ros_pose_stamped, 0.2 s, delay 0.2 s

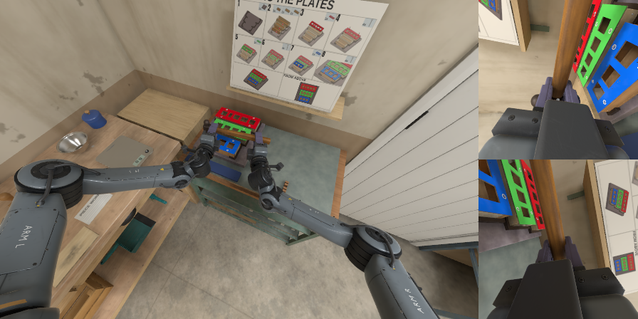R 686 -4 175, 99 12 -12, 14 -10 99, 28. L 700 186 190, 99 -2 -14, -14 9 -99, 24. Base. Head 8 58. Camera 227 10 728, 52 7 -85, 14 -99 0
right_pose: {position: {x: 0.6860, y: -0.0040, z: 0.1748}, orientation: {x: 0.529, y: 0.532, z: 0.518, w: 0.411}}
right_gripper: {position: 0.0283}
left_pose: {position: {x: 0.7002, y: 0.1863, z: 0.1903}, orientation: {x: -0.504, y: 0.563, z: -0.446, w: 0.480}}
left_gripper: {position: 0.0243}
base: {forward: 0.0000, left: 0.0000, turn_left: 0.000}
head: {pan: 0.140, tilt: 1.011}

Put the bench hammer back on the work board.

right_pose: {position: {x: 0.6896, y: -0.0063, z: 0.1765}, orientation: {x: 0.531, y: 0.527, z: 0.520, w: 0.412}}
right_gripper: {position: 0.0000}
left_pose: {position: {x: 0.7035, y: 0.1867, z: 0.1925}, orientation: {x: -0.504, y: 0.561, z: -0.448, w: 0.481}}
left_gripper: {position: 0.0005}
base: {forward: 0.0734, left: -0.0222, turn_left: 0.000}
head: {pan: 0.139, tilt: 1.012}
